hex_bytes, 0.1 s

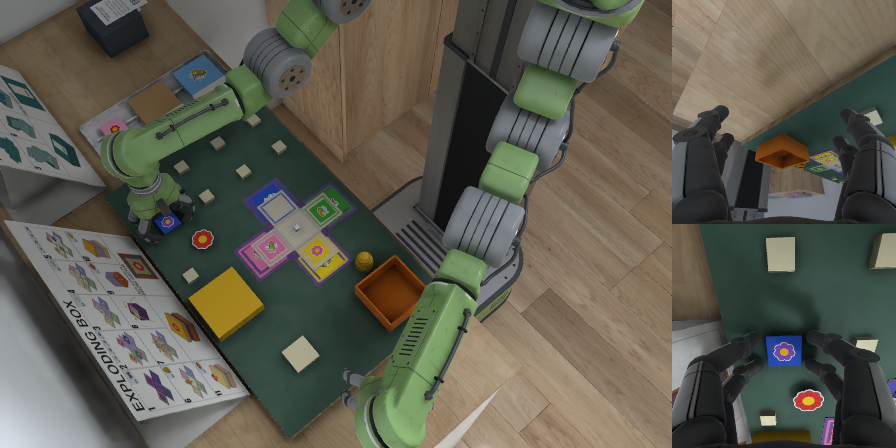R -377 1192 629, 0 100 0, 77 0 63, 50, tips 18 -33 147, 18 33 146, -18 33 146, -18 -34 146. L 54 1132 275, 4 91 41, -100 0 9, 124, tips 18 70 147, 18 -70 147, -18 -70 147, -18 70 147. Base. Camera 2085, -3 89 46, 100 3 0

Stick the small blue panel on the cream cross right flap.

800800800800800800AD28008108008007ED8008007F380080080E800800800800800800800041800800800800800800800800800800800800800800800
